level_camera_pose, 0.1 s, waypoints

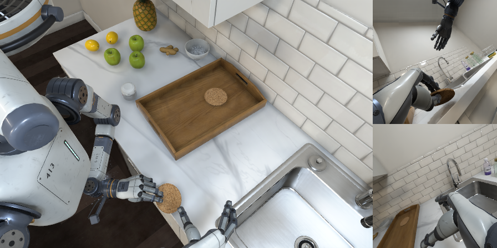R 48 658 179, -1 42 91, 99 -10 6, 96, tips 15 -12 123, 21 106 124, 4 106 125, -13 107 122, -28 104 102. L -88 872 272, 86 50 -8, -50 87 4, 2, tips 15 -36 123, 23 -52 124, 6 -53 124, -10 -40 62, -21 -40 55. Camera 1837, 0 84 54, 100 0 0
R512664295499542591599490506096t500500500i500500500m500500500r500500500l500500500 L478718318586550492450587504002t500500500i500500500m500500500r500500500l500500500

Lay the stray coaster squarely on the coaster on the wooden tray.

L489704322585552492448585504000t501491497i499504498m500504498r500500497l500500498
